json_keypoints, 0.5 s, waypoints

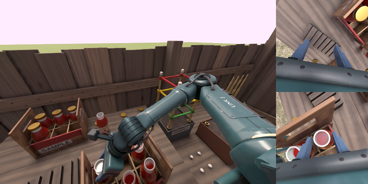R 301 43 168, 9 54 -83, 99 -16 0, 54. L 439 402 283, 0 -1 -100, 58 -81 0, 66. Base. Camera 115 -30 565, 82 -29 -50, -33 -94 0
{"right": {"points": [289.5, -21.8, 267.9, 263.9, 49.3, 167.6, 337.2, 37.3, 167.9]}, "left": {"points": [439.4, 402.4, 403.4, 464.3, 366.6, 283.6, 414.1, 436.9, 283.3]}, "base": [0.0, 0.0, 0.000]}

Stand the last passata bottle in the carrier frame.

{"right": {"points": [293.8, -53.5, 335.8, 275.2, 14.3, 231.7, 346.3, -7.1, 231.5]}, "left": {"points": [466.6, 314.9, 403.5, 492.5, 278.9, 283.9, 453.4, 355.9, 283.5]}, "base": [-0.2, 0.0, 0.000]}
